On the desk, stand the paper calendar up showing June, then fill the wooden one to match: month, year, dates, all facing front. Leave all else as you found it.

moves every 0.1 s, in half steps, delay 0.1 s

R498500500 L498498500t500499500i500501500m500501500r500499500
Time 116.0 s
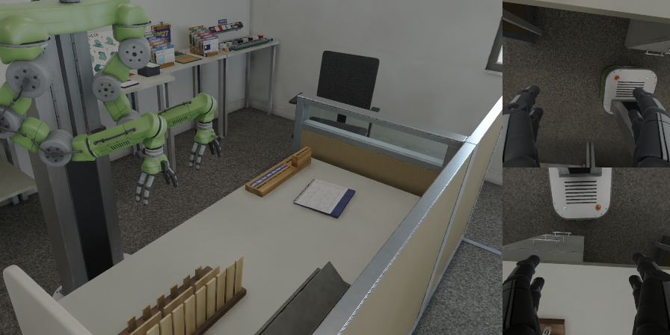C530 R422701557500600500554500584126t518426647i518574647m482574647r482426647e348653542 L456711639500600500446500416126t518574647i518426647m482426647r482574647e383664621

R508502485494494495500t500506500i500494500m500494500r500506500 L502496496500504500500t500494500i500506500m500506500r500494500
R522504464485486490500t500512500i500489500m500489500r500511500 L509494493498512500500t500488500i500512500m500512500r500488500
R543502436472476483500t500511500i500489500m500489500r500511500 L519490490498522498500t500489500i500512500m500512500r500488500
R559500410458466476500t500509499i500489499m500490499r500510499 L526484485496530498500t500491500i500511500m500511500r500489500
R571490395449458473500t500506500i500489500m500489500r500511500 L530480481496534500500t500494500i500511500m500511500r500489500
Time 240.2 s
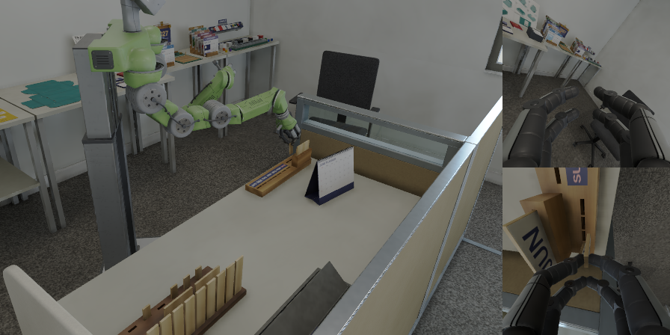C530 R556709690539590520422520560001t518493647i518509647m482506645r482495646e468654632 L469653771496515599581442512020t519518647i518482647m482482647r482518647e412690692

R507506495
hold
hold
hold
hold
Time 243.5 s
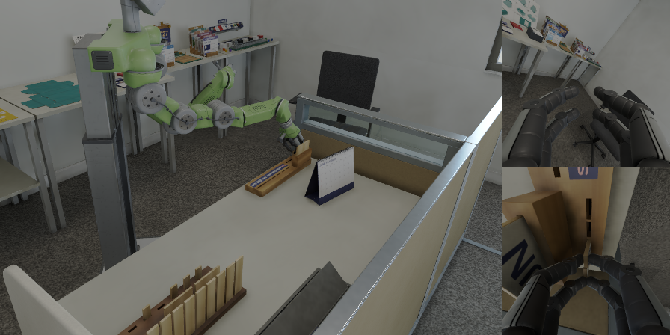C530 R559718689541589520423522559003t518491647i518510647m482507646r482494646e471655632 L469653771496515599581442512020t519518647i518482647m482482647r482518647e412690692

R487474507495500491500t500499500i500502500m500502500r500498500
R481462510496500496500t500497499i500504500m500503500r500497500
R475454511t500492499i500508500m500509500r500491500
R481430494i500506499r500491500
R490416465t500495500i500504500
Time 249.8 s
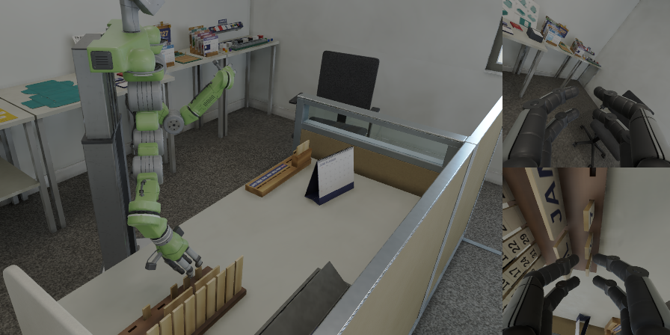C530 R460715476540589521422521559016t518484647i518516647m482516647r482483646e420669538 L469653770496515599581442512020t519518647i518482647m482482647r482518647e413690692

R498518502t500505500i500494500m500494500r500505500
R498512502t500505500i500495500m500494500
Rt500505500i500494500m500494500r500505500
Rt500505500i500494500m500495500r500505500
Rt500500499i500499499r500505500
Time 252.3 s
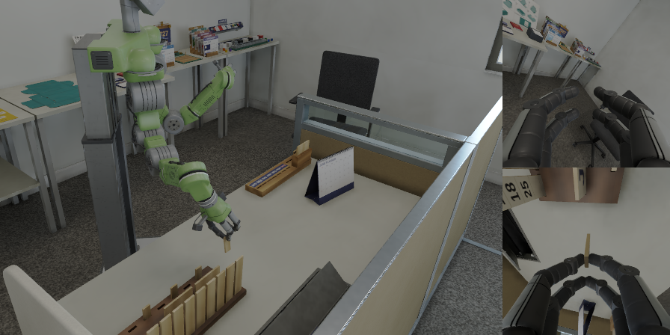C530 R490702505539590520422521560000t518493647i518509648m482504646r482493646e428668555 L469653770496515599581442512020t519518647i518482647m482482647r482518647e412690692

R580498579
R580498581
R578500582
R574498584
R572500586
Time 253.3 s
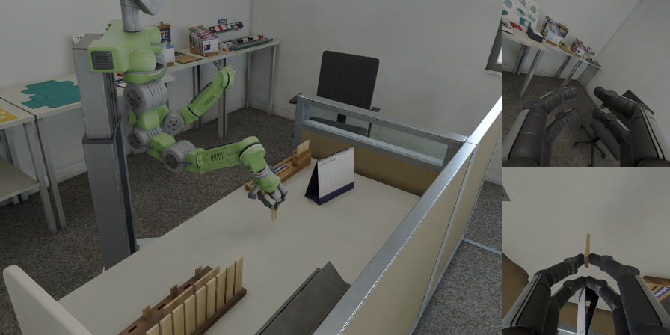C530 R529702550539590520422521559000t518493647i518509648m482504646r482493646e440672572 L469653770496515599581442512020t519518647i518482647m482482647r482518647e412690692

R544500603
R538500604
R533498606
R529498610502500500500
R523498611
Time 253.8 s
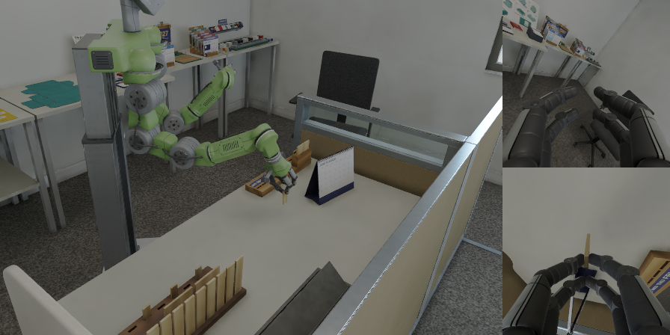C530 R539703577539590520422521559000t518493647i518509648m482504646r482493646e444673581 L469653770496515599581442512020t519518647i518482647m482482647r482518647e412690692

R517500612
R513500612
R511500612
R507500611
R505500613
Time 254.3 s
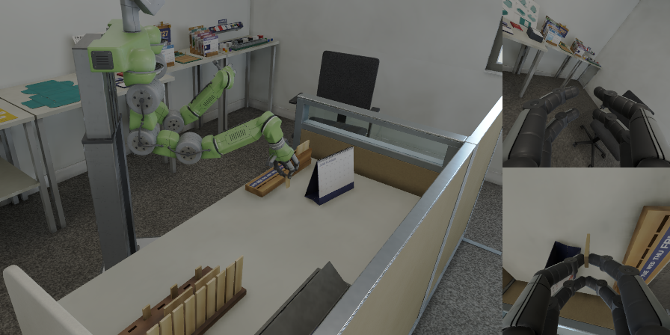C530 R544703607539590521422520560000t518493647i518509648m482504646r482493646e446673590 L469653771496515599581442512020t519518647i518482647m482482647r482518647e412690692

R505500613
R505498613
R505500613
R505498611
R505500611
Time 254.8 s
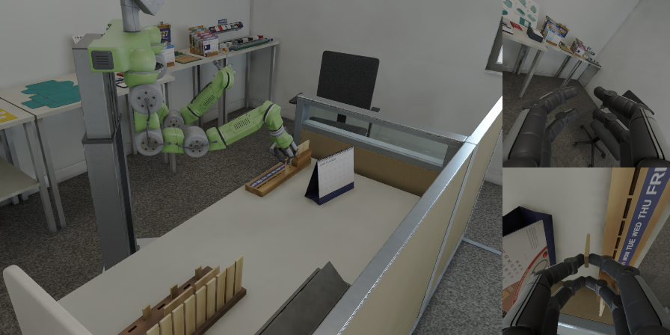C530 R545703636539590521422520560000t518493647i518509648m482504646r482493646e450672601 L469653771496515599581442512020t519518647i518482647m482482647r482518647e412690692

R503500613
R503500613
R505498611
R505498611
R507502607
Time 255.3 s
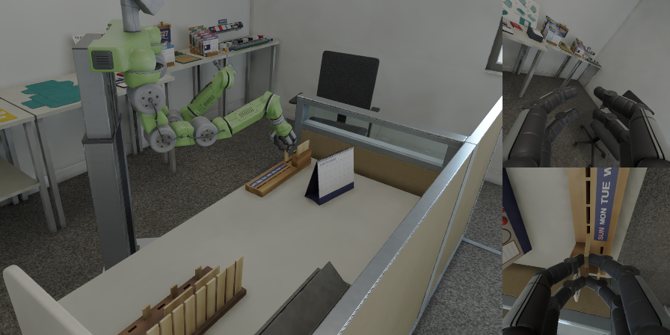C530 R547704666539590521422520560000t518493647i518509648m482504646r482493646e456667615 L469653771496515599581442512020t519518647i518482647m482482647r482518647e412690692

R512510600
R526526565
R535538530
R530532505
R516516498
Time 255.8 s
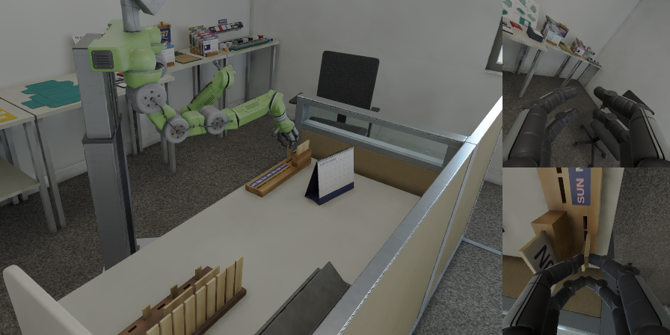C530 R552710684539590520422520560000t518493647i518509648m482504646r482493646e464659627 L469653771496515599581442512020t519518647i518482647m482482647r482518647e412690692

R506506497
hold
hold
hold
hold
hold
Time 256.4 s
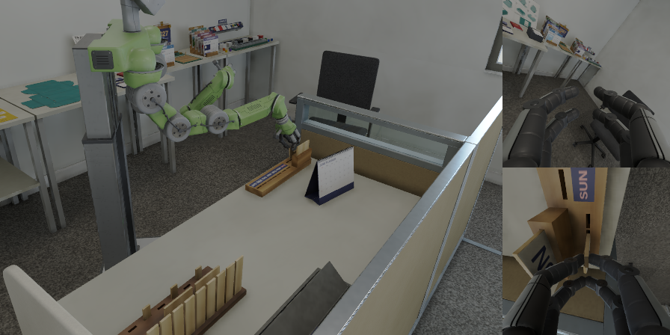C530 R554711685539589521422520560000t518493647i518509648m482504646r482493646e465659628 L469653771496515599581442512020t519518647i518482647m482482647r482518647e412690692

R499498494
hold
R499498494
hold
hold
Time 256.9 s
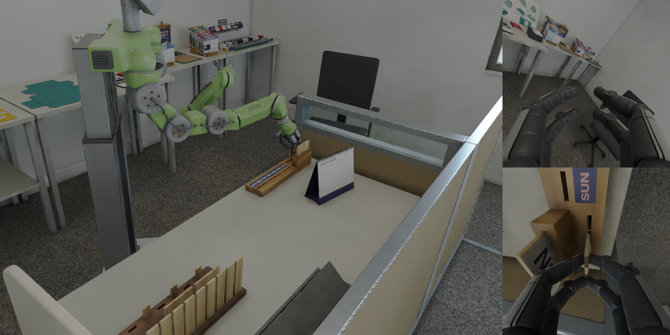C530 R554712684539589521422520560000t518493647i518509648m482504646r482493646e465659627 L469653771496515599581442512020t519518647i518482647m482482647r482518647e412690692

hold
R498500498502500502500
R498504498502500504500
R500508498502500504500
R500508498
R498508498502500502500
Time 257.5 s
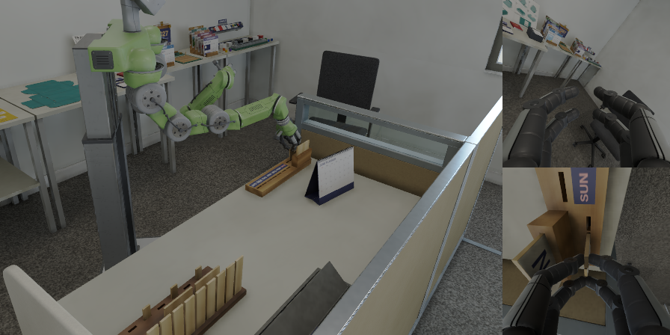C530 R554713684537590522422518560000t518493647i518509648m482504646r482493646e466659627 L469653771496515599581442512020t519518647i518482647m482482647r482518647e412690692

R500506498502500502500
R500508496504500504500
R500508496
R500508496504500504500
R500508496504500504500
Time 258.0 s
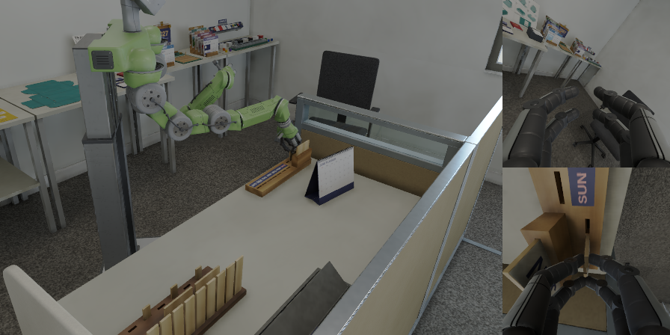C530 R555716684535591523421515560000t518493647i518509648m482504646r482493646e468658627 L469653771496515599581442512020t519518647i518482647m482482647r482518647e412690692

R500508496504500504500
R500508496504500504500
R500506496
hold
R498500498502500500500
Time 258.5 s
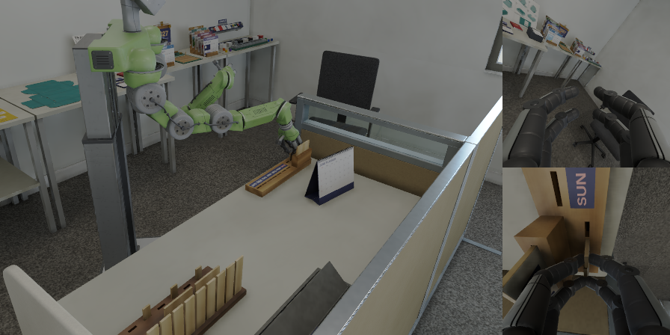C530 R555718683531591526421510560000t518493647i518509648m482504646r482493646e469658627 L469653771496515599581442512020t519518647i518482647m482482647r482518647e412690692

hold
hold
R496500500495500493500t500508496i500485493m500488494r500511495
R496500500489500487500t500502499i500496499m500497499r500503499
R494498501487500485500t500499500i500501500m500501500r500499500
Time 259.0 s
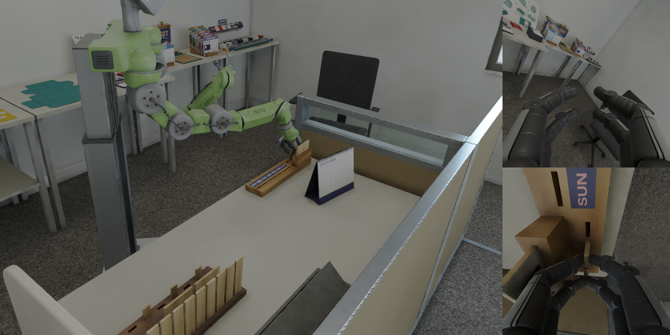C530 R555718683534591524421513560001t518492647i518509648m482504646r482493646e469658627 L469653771496515599581442512020t519518647i518482647m482482647r482518647e412690692

R492494503489500485500t500499500i500502500m500501500r500499500
R489486505491500487500t500499500i500502500m500502500r500498500
R487474507493500491500t500498500i500502500m500502500r500498500
R483462510t500495499i500506500m500508500r500494500
R473456511498500498500t500492499i500507499m500511500r500491500
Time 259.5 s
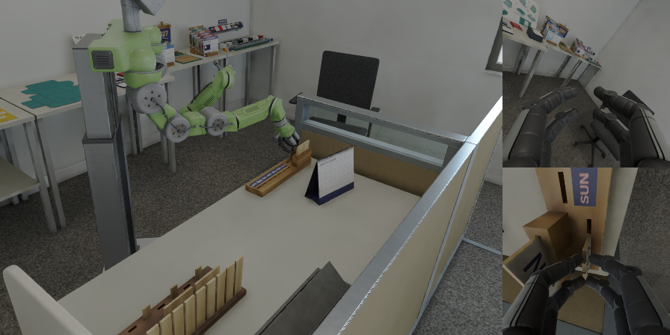C530 R553714685543589517423526558008t518489648i518512648m482507647r482490646e464661629 L469653771496515599581442512020t519518647i518482647m482482647r482518647e412690692

R460450494t500494499r500493500
R453450467i500503499m500506500
R465468428502500500500
R484488398502500502500
R498500381
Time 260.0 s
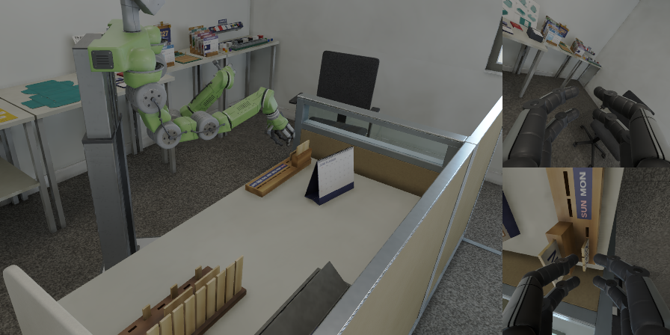C530 R545704676544588517423527558020t518482647i518518647m482517647r482482646e456664624 L469653771496515599581442512020t519518647i518482647m482482647r482518647e412690692

R500502379
R500504379
R500504381
R498504381
R498504381500500502500
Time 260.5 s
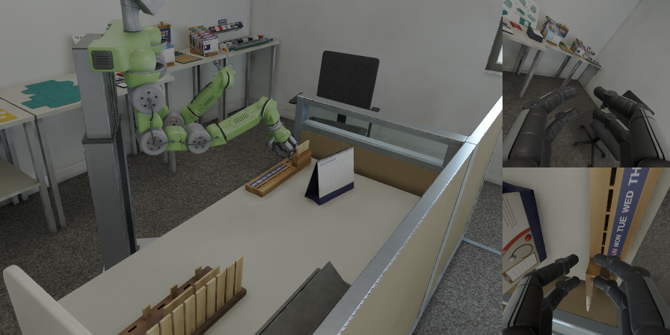C530 R545705646543588518423526558020t518482647i518518647m482518647r482482646e450671608 L469653771496515599581442512020t519518647i518482647m482482647r482518647e412690692

R498502381
R500502383
R500504383
R500502383502502500500
R496502383
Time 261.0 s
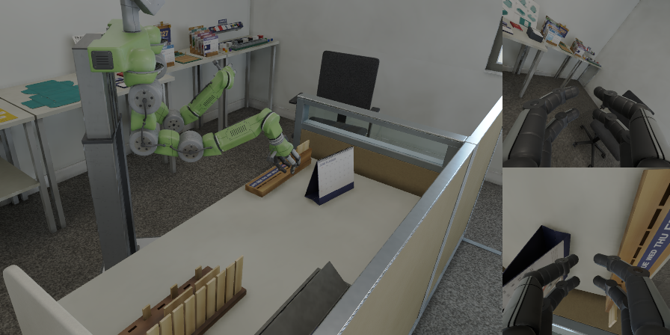C530 R546706616543589518423525558020t518482647i518518647m482518647r482482646e446674596 L469653771496515599581442512020t519518647i518482647m482482647r482518647e412690692

R492504385
R490502384
R486504384500500502500
R477502387
R471502388
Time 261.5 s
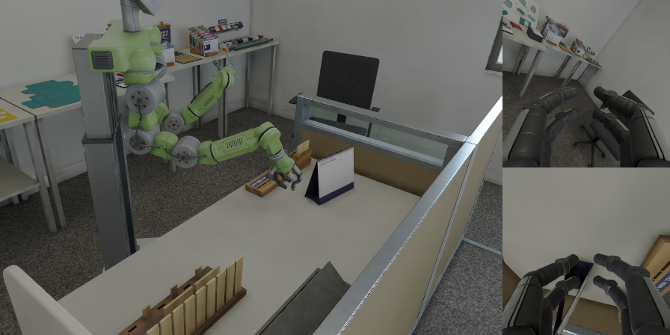C530 R543707585542589519423524559020t518482647i518518647m482518647r482482646e444675586 L469653771496515599581442512020t519518647i518482647m482482647r482518647e412690692

R465502390
R461504391
R455502393
R448502396500500502500
R442502400
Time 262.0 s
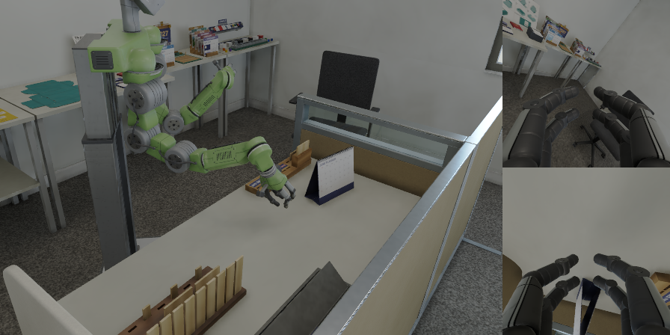C530 R534708557542589519423524559020t518482647i518518647m482518647r482482646e441675577 L469653770496515599581442512020t519518647i518482647m482482647r482518647e412690692

R436504403
R429504408
R427502412
R422502416
R420502417500500502500
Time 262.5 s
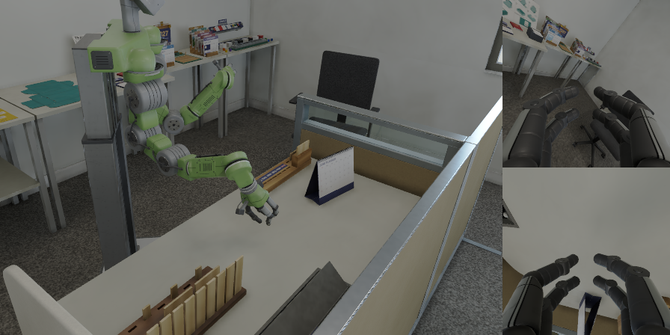C530 R517709532542589520423523559020t518482647i518518647m482518647r482482646e435675569 L469653770496515599581442512020t519518647i518482647m482482647r482518647e412690692

R416504421
R414502421
R413502423
R413502423502500502500
R413502423
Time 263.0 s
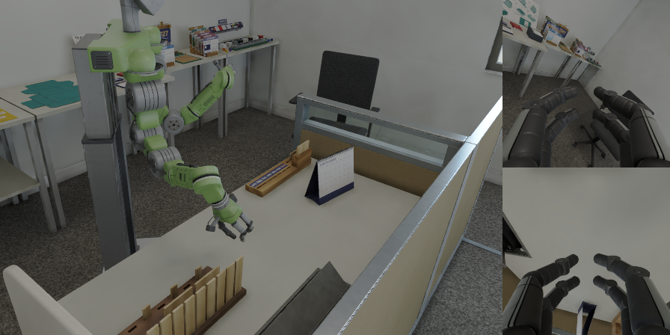C530 R495710511541589520423522559020t518482647i518518647m482518647r482482646e429674562 L469653770496515599581442512020t519518647i518482647m482482647r482518647e412690692

R415502423
R415502423
R419504427
R430510439
R446518454
